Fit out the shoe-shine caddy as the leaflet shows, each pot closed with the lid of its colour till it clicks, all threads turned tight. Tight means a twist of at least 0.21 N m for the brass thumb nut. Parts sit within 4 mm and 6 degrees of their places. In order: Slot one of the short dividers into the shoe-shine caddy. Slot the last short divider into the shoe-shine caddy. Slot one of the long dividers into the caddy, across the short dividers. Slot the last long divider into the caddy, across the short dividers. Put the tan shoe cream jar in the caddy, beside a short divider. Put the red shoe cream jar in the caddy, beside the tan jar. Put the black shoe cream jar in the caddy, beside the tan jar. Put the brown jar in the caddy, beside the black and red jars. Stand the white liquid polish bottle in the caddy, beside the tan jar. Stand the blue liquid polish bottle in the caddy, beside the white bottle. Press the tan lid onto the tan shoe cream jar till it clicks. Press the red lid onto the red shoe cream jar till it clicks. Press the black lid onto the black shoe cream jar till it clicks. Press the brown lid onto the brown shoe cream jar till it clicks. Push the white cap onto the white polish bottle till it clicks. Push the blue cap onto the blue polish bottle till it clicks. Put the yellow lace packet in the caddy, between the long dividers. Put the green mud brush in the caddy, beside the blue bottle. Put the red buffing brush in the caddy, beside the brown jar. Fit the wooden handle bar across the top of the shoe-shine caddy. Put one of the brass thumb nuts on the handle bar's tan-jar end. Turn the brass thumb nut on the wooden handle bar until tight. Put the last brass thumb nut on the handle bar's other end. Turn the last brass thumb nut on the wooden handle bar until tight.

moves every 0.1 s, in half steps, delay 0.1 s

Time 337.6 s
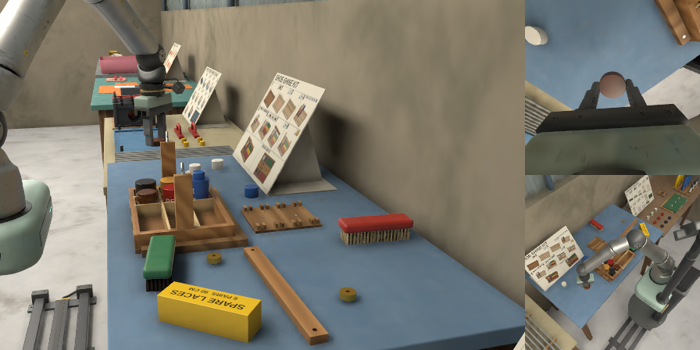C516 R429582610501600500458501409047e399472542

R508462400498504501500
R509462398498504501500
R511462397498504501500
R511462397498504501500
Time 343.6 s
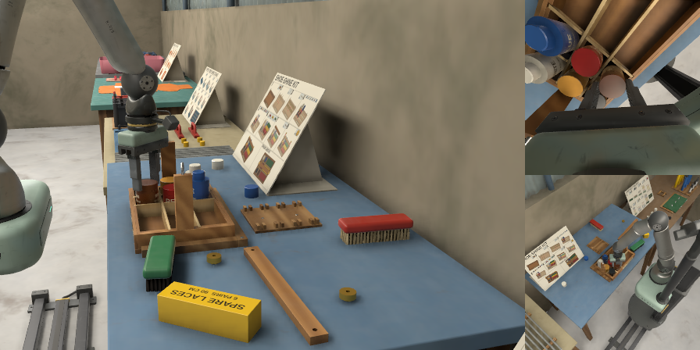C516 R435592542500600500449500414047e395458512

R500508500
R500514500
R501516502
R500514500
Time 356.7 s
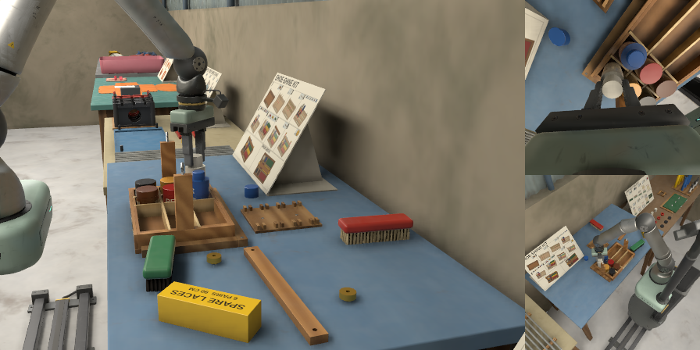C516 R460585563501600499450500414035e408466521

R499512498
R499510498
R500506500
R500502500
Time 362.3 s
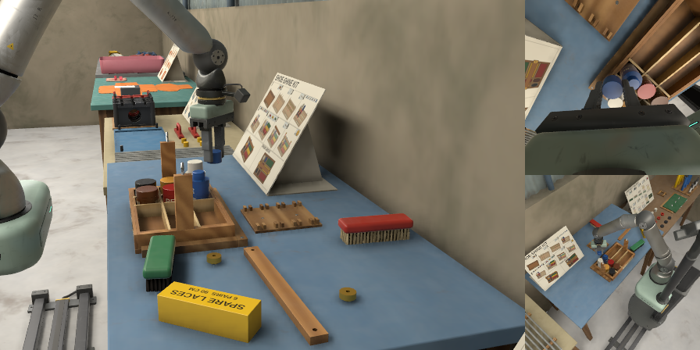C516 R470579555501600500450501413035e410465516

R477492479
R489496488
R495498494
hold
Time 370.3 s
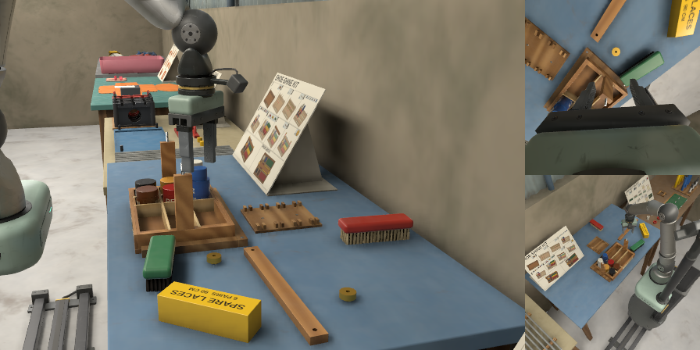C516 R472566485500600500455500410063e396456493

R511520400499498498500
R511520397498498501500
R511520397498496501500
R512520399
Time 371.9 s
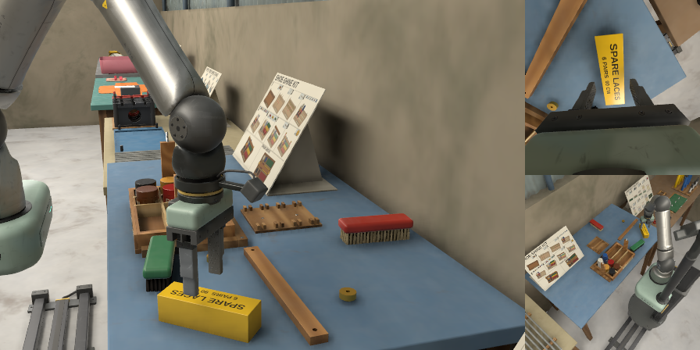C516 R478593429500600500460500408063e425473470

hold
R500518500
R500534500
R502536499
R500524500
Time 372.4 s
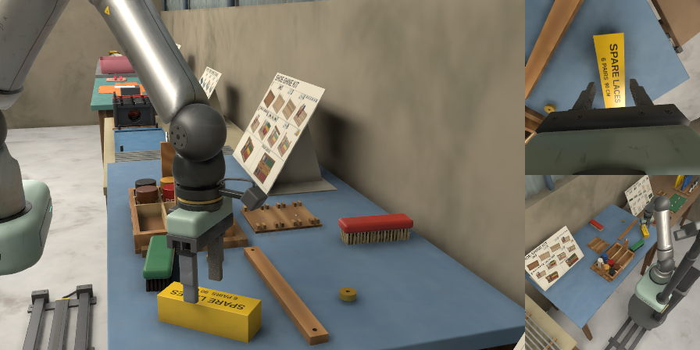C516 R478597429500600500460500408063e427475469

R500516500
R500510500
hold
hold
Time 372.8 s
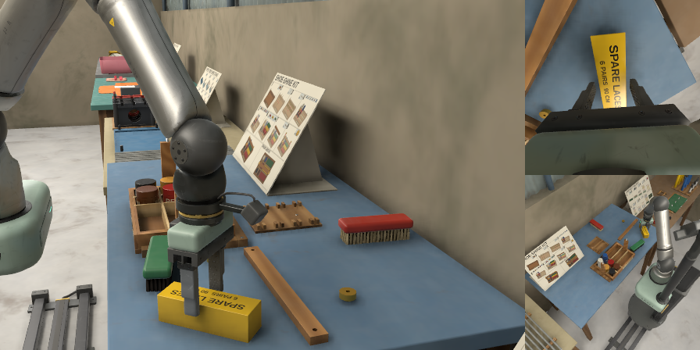C516 R478601429500600500460500408063e429477468

hold
R500500500500500500480
hold
hold
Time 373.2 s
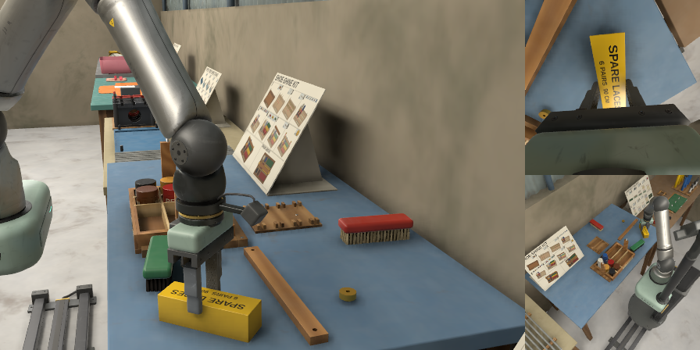C516 R478601429500600500460500408046e429477468

hold
R500486500500500500496
R500458500
R500430500
R500408500
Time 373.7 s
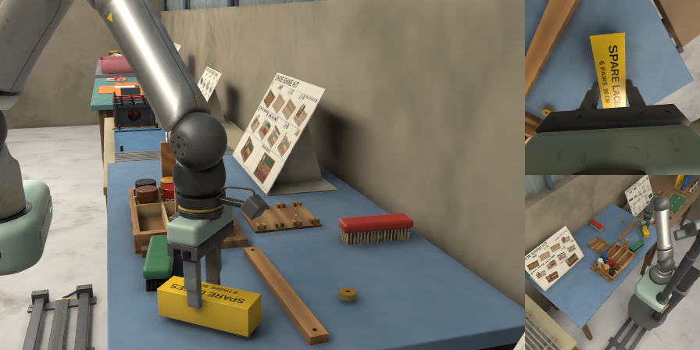C516 R478597429500600500460500408046e427475469

R500396500
R500394500
R500396503
R499396508500502500500
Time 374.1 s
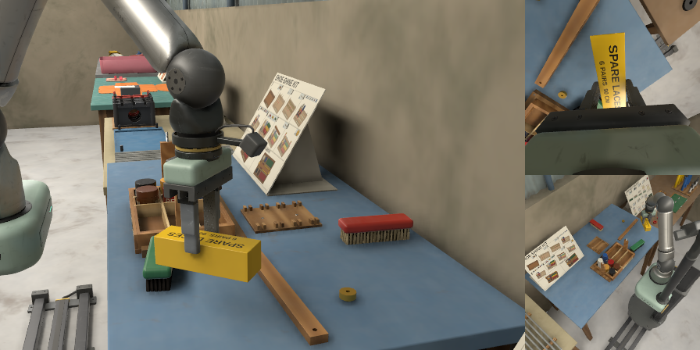C516 R478575429501600500460500408046e417466474

R495400524500508500500
R489410546501514502500
R486430568501518502500
R480452587500524500500
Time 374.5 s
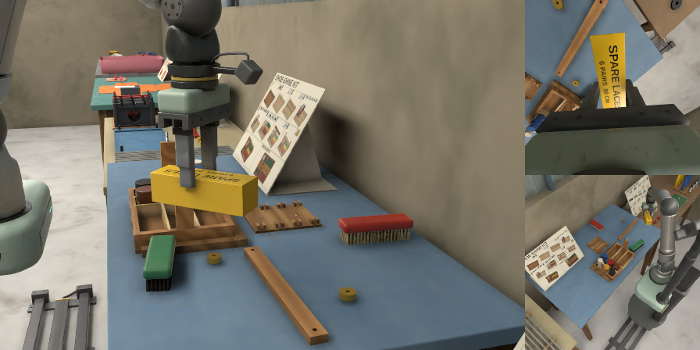C516 R477553435501600500455500411046e406460479

R477468597500528500500
R477476599501528502500
R478480601501528502500
R476480602500528500500
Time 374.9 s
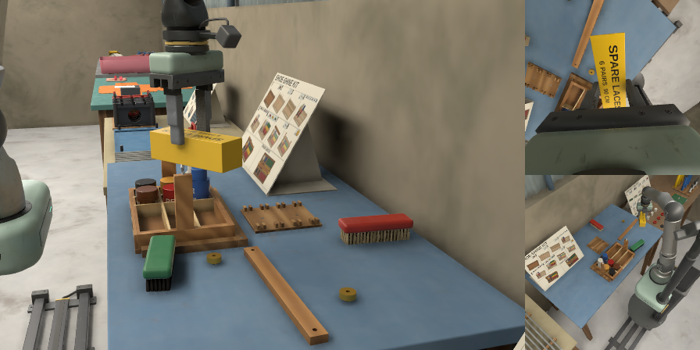C516 R472545455500600499438500422046e392455486

R476480602502528499500
R476480602503528500500
R476482602501528502500
R476480602500530500500
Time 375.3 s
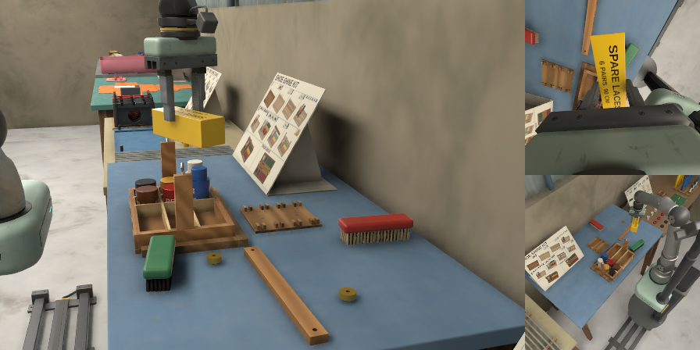C516 R466541478500600500422500437046e381453489

R478480601500530500500
R478480601501528502500
R478490601501528502500
R477504599502528499500
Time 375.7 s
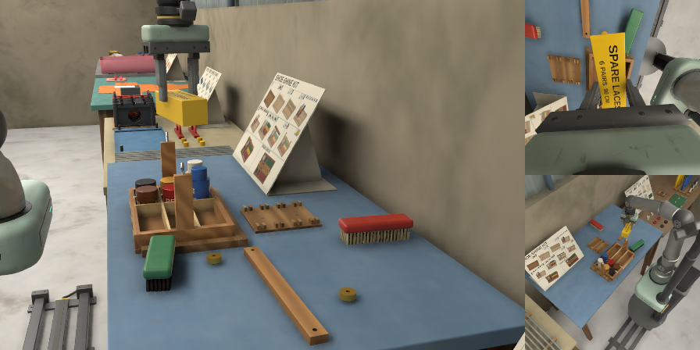C516 R461536501500600499410500456046e375452491

R479532585502524499500
R485568561500518500500
R493592535500510500500
R498602514
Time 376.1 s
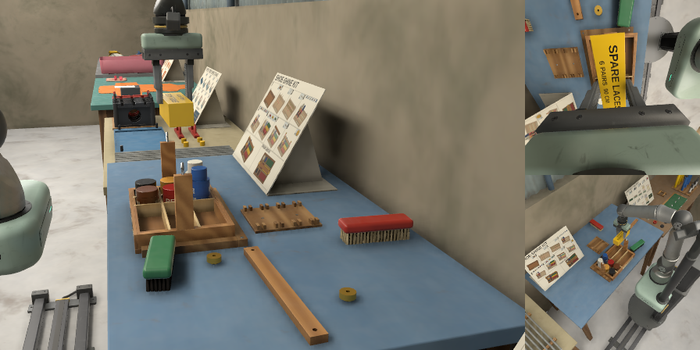C516 R457544519500600499404500473046e377453493

R498604501502502499500
R502606499
R502602499500500500500
R499598498
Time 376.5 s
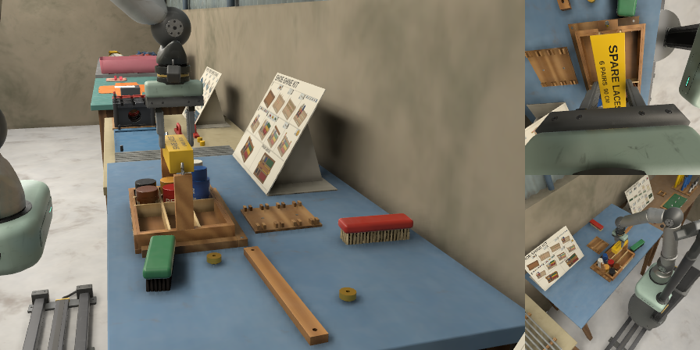C516 R456567521500600500403500475046e388454497

R499580498
R500554500
R500532500
R500518500
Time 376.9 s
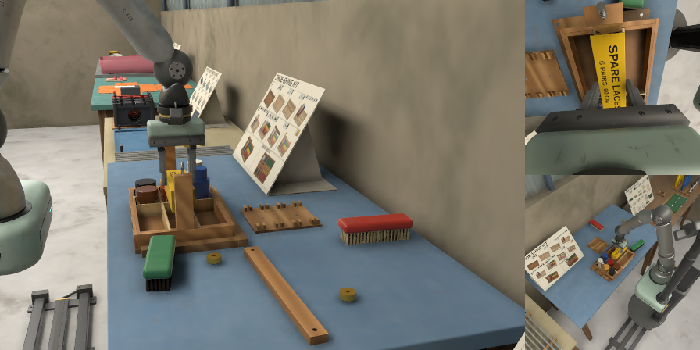C516 R456585521500600499403500474046e400458501

R500508500
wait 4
R500500500
hold
hold
R500516497
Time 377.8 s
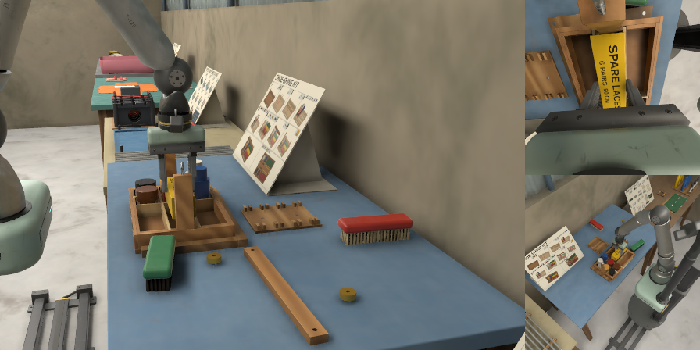C516 R456587521500600499403500474046e402459501

R499532496
R500538497
R500536500
R500530500
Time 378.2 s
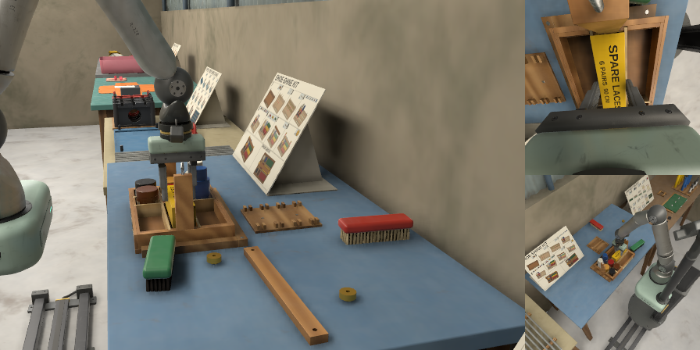C516 R456593520500600499403500474046e407461503

R498524501
R498516501
R500510500
hold
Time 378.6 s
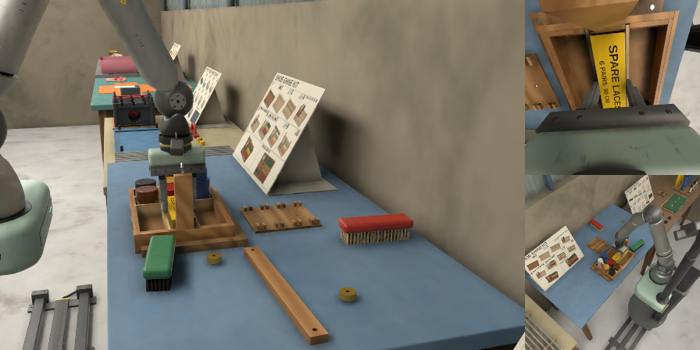C516 R456599521500600499403500474046e411463505

hold
R500502500502500499510
R500502500502500499506
hold
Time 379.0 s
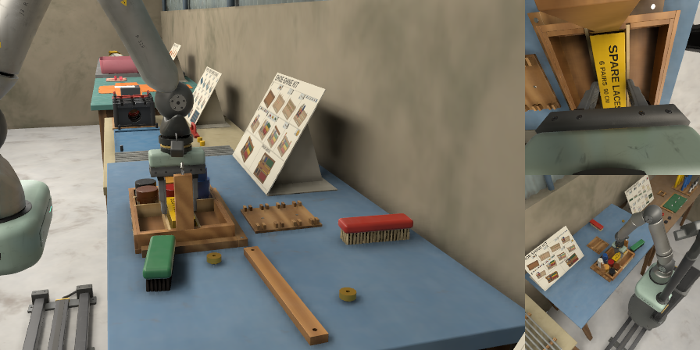C516 R456599521500600500403500474056e412463505

hold
R500484500
R502458499
R502428499
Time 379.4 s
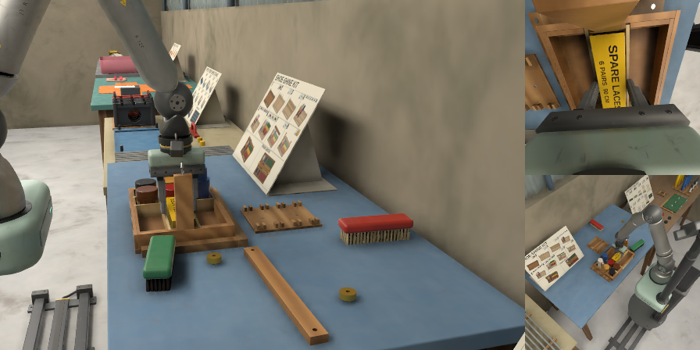C516 R456598521500600500403500474052e411463504

R500408500
R499396498
R499394496
R500400480498502501511
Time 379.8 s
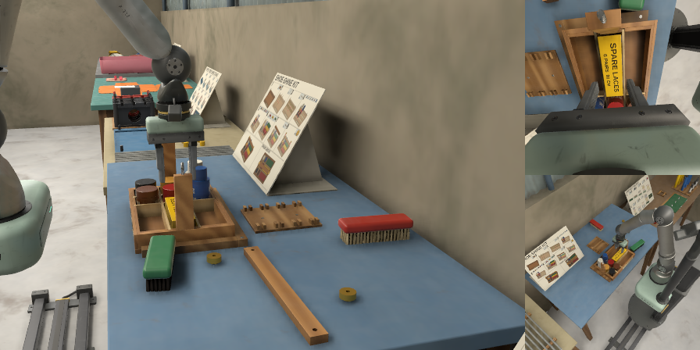C516 R456579520501600500403501474052e395456499

R498414454498504501500
R498442427501506502500
R497474405501510502500
R497500395498512501500
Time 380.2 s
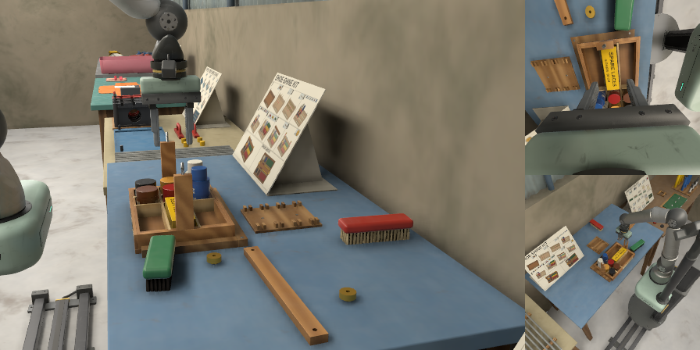C516 R456560511500600500403500477052e381453493

R496512394498510501500
R497522395500510500500
R498536400500510500500
R497556415497508500500
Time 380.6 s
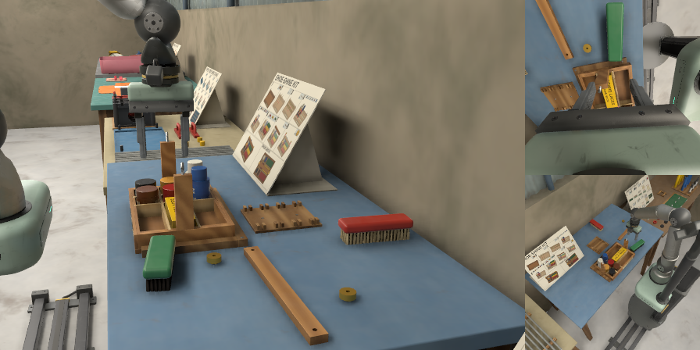C516 R455562487500600501401500485063e380453490

R496580438497506500500
R497594462500504500500
R500598483
R500582497e570522490
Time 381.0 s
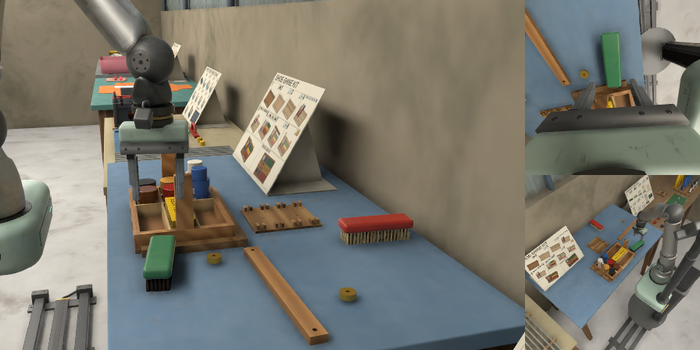C516 R455578473500600500400500490063e393455489

R500558500e547516490
R500534500e531512495
R500518500
R500508500
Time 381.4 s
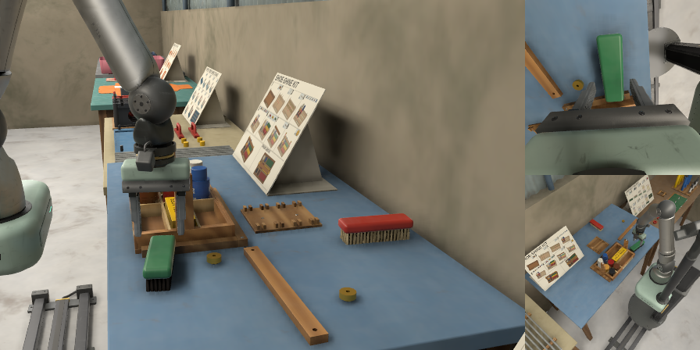C516 R455592472500600500400500490063e405459487

hold
hold
hold
R500518500
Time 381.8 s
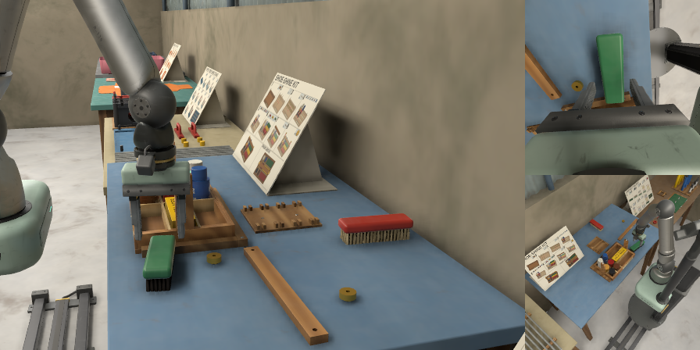C516 R455593472500600500400500490063e406460487

R500536500
R500536500
R500524500
R500514500
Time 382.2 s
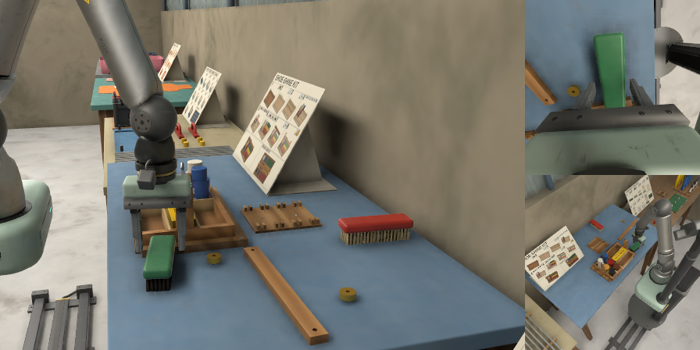C516 R455600472500600500400500490063e412462486

R502508499
R500504500
hold
hold
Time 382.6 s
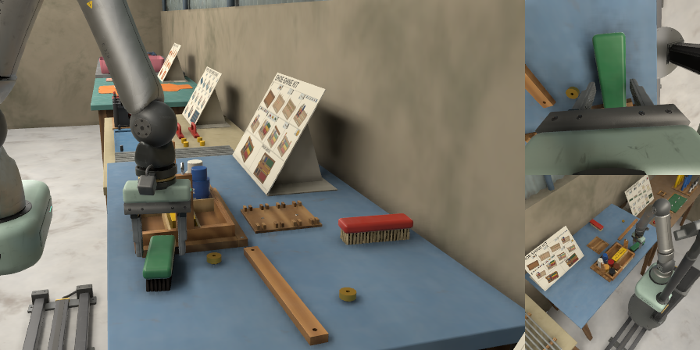C516 R455601472500600500400500490063e414463486

hold
R500500500500500500460
R500500500500500500460
R500500500500500500460
R500500500500500500490
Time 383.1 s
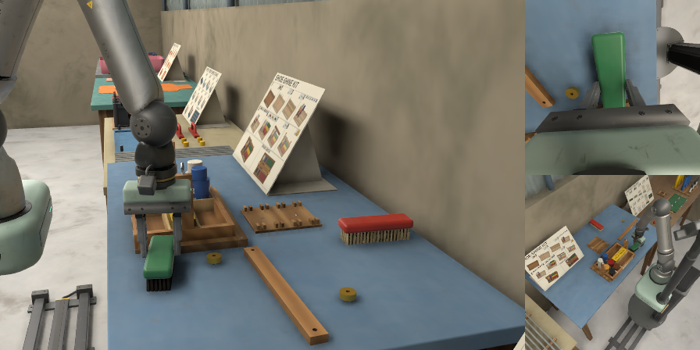C516 R455601472500600500400500490046e414463486

R500486500500500500490
R500460500500500500490
R500430500
R500408500
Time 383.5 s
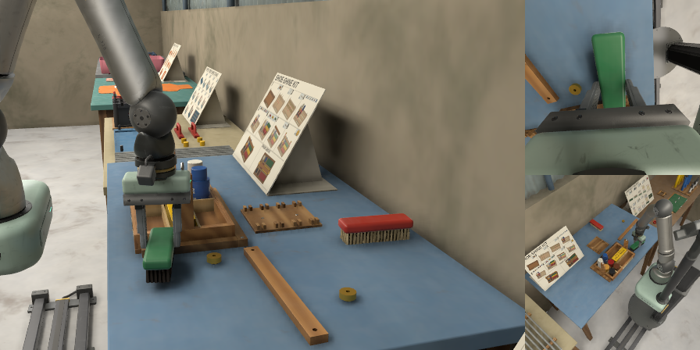C516 R455595472500600500400500490046e410461487

R500398500
R500396500
R500396500
R500396500
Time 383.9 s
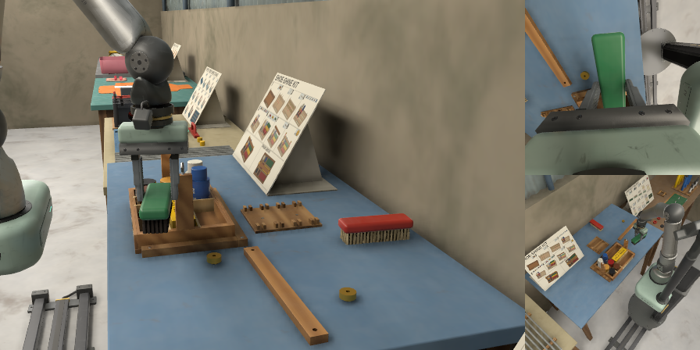C516 R455573472500600500400500490046e391455488

R502396506
R505398514
R512414536498496501500
R522440566500494500500
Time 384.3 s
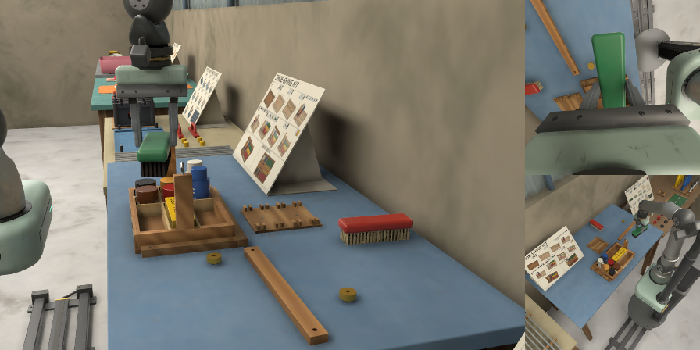C516 R455550475500600500400500490046e376452489

R528470589500492500500
R530496597500490500500
R531512599500490500500
R532516601500492500500
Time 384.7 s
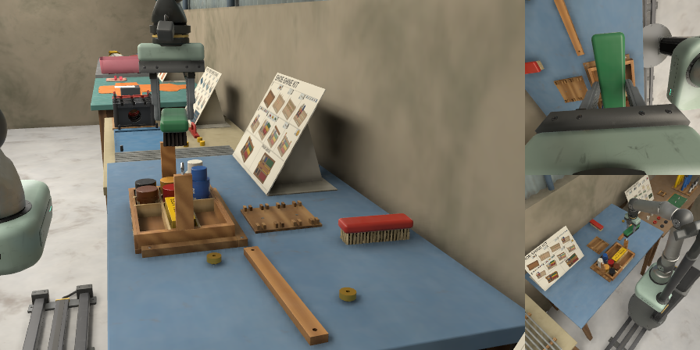C516 R461545494500600499401500483046e376452490

R531522599502492499500
R529528596502490499500
R526544585502492499500
R521568569500494500500
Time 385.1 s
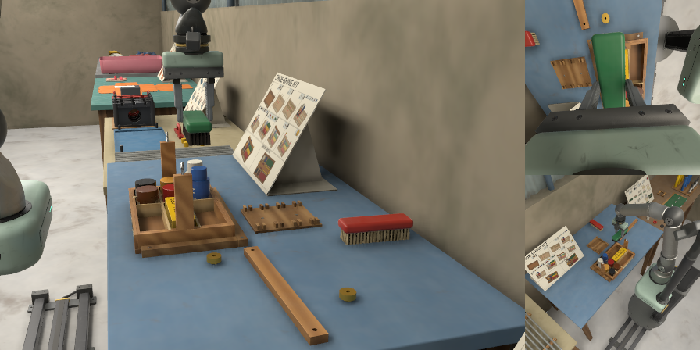C516 R468550516500600499403500477046e387454495

R514586546500496500500
R508598524
R503600508
R502596499
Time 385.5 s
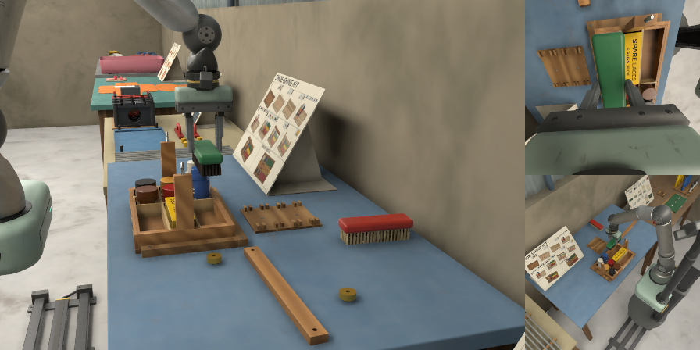C516 R471570525500600499403499475046e400458500

R499580498
R499556498
R499532498
R499516498
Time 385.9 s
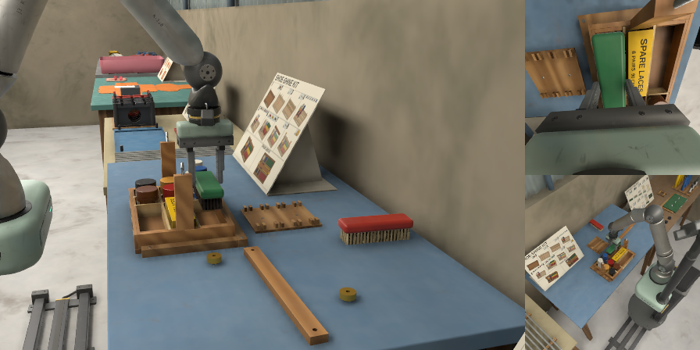C516 R471586525500600499403500475046e410462504

R500508500
hold
hold
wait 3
R499516498
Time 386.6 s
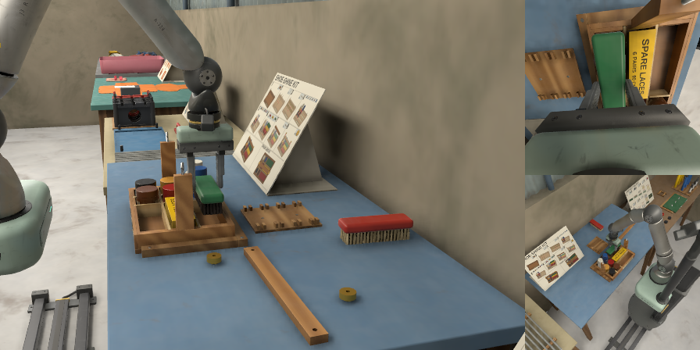C516 R471587525500600499403500475046e412463504

R500532497500498500500
R502538499
R500534500
R501530502
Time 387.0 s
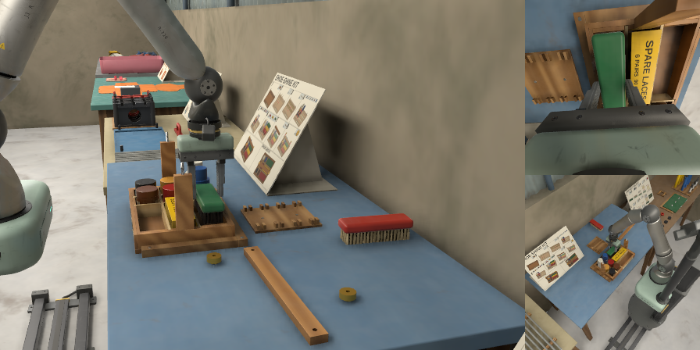C516 R471593524500600499403500474046e416465505

R501524502
R500516500
R500508500
hold
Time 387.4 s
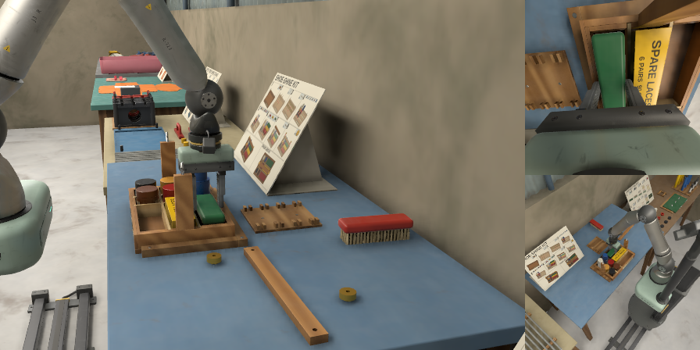C516 R471599525500600499403500474046e419468507

hold
R500502500500500500510
R500502500500500500506
hold
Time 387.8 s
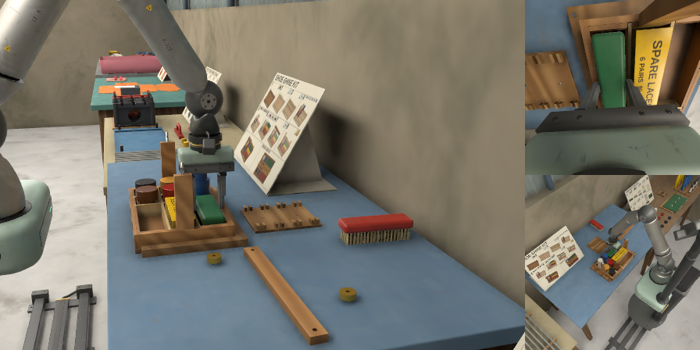C516 R471599525500600500404500474056e420468507

hold
R502486499
R503460500
R514446502500492500511e476482481
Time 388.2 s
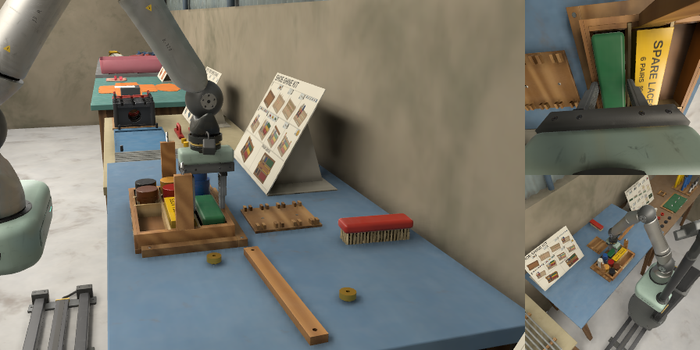C516 R471598525500600500404500474052e419467506

R536448505500480500500
R555466507500470500500
R559488509500466500500
R560502510500466500500
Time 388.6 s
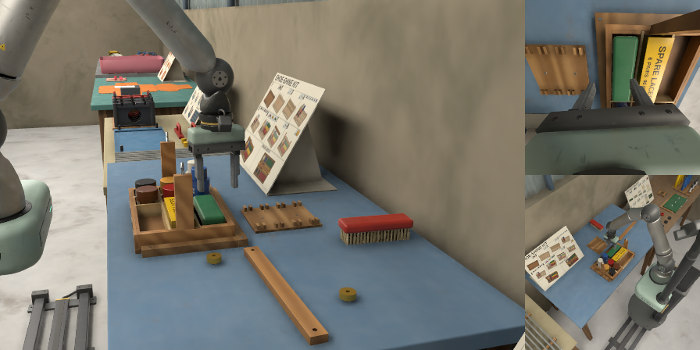C516 R478588526500600500408500461063e417466503

R562506509500466500500
R563506511500464500500
R562506509500466500500
R562506509500466500500
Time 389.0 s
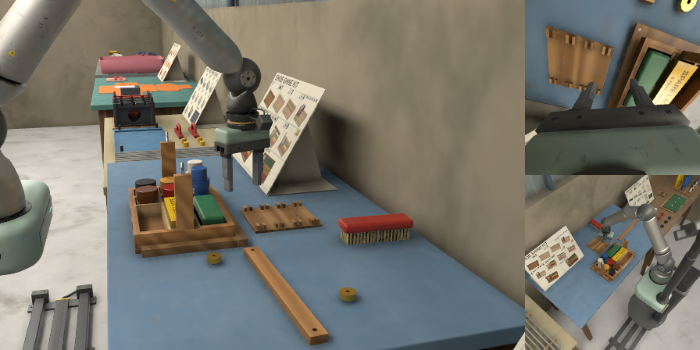C516 R492588528500600500422500438063e427472503

R562506509500466500500
R562506509502466499500
R563506511502464499500
R562506509499466498500
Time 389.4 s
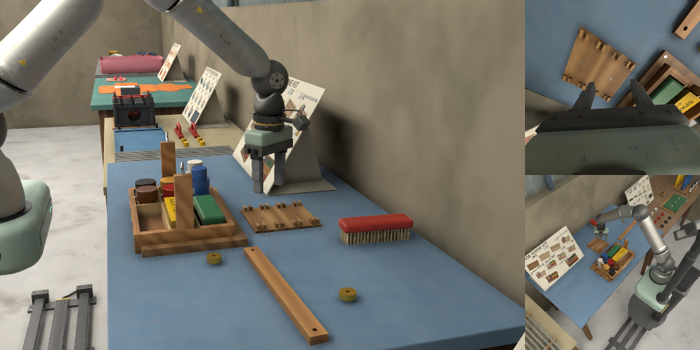C516 R505590530500600500441500419063e436480502

R562506509499466498500
R560506510500466500500
R562506509500466500500
R563506511502464499500
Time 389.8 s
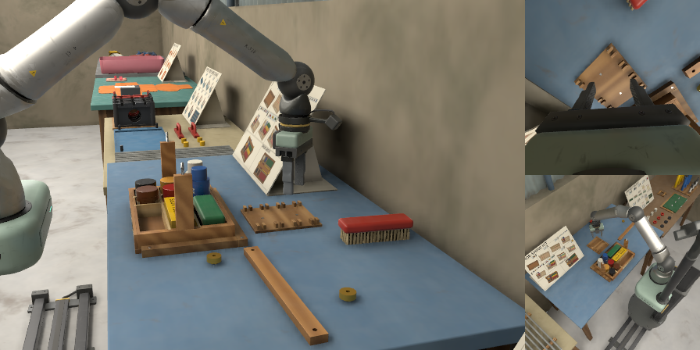C516 R519591532500600500464499407063e445490502

R562506509502466499500
R562506509500466500500
R563506511499464498500
R560506510500466497500
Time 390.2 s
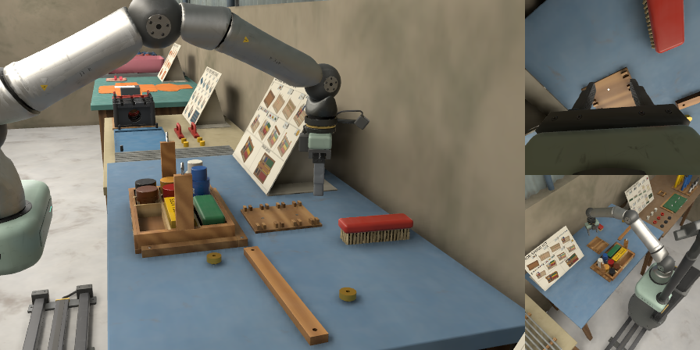C516 R533592534499600500491500400063e453504504

R557506510502470499500
R548504507500474500500
R534504505499482498500
R518502504499490498500
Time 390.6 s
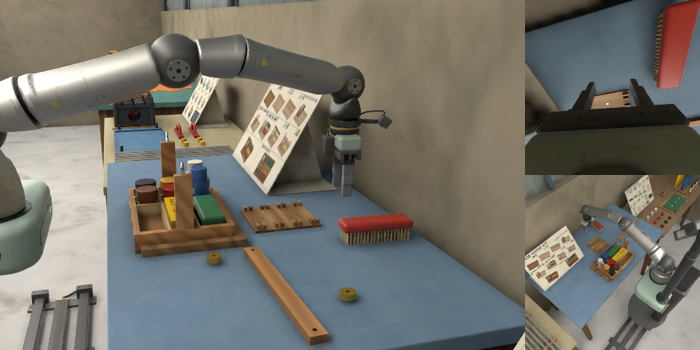C516 R545593536500600500515500401063e460522508

R510502503500494500500
hold
R502500499
hold
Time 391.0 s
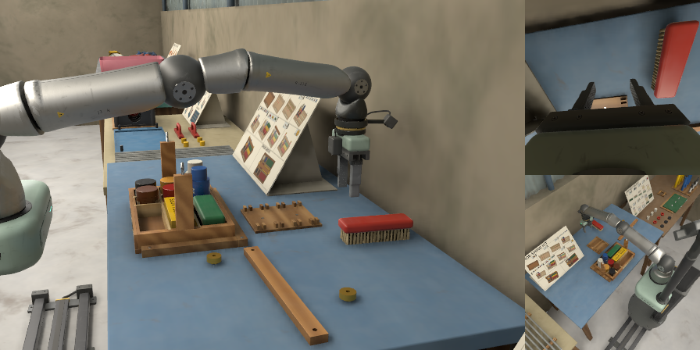C516 R548594537500600500520500402063e461530511

hold
hold
B500491500
B500476500
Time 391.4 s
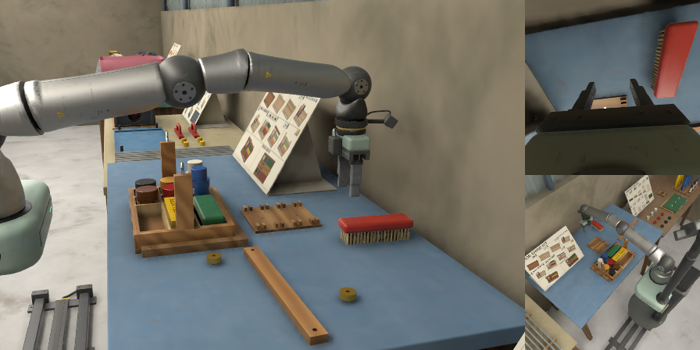C516 R548593537500600500520500402063e461530511

B500461500
B500452500
B500450500
B500455500
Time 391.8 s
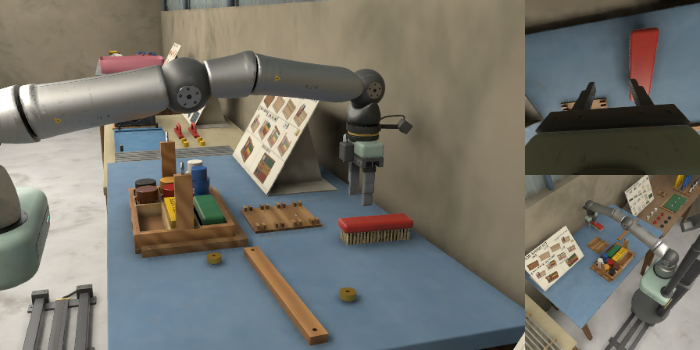C516 R553593520500600500520500402063e465530496

B500467500
B500483500
hold
hold
